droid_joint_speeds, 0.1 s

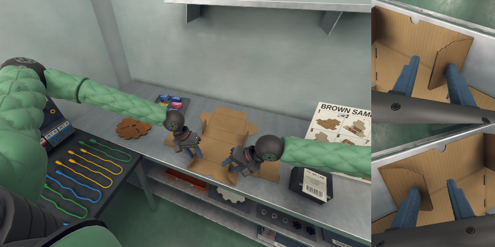R joints 81 47 -105 131 69 -49 91, 536 -30 66, 3 48 -88, 6 87 48, 40. L joints 90 55 -116 129 84 -43 67, 548 120 64, -3 -49 -87, 6 87 -49, 40. Torso joints 662. Base. Camera 141 28 656, 69 24 -69, 33 -95 0

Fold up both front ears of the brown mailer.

[0.29, -0.08, -0.16, 0.07, -0.17, -0.46, 0.24, 0.64, 0.00, 0.02, -0.08, 0.23, -1.09, -0.12, 0.76, 0.64, 0.001, 0.000, 0.000, 0.00]
